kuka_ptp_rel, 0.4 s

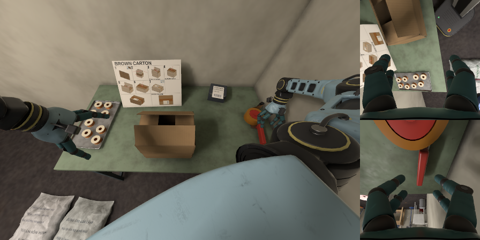R joints 64 92 -106 63 112 -77 86, 199 -631 106, -33 23 -92, -53 -85 -2, 56, tips 19 -36 131, 19 36 131, -19 36 131, -19 -36 131. L joints 121 59 -111 127 109 -68 19, 396 131 347, 10 -29 -95, -70 67 -27, 112, tips 19 66 131, 19 -66 131, -19 -66 131, -19 66 131. Torso joints 868. Base. Head -28 57. Camera 115 -35 695, 48 -25 -84, -46 -89 0

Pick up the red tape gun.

R: PTP_REL {A1 -0.62, A2 -0.94, A3 -0.38, A4 -1.85, A5 1.64, A6 -0.11, A7 -0.45}
R: GRIP(56.1)
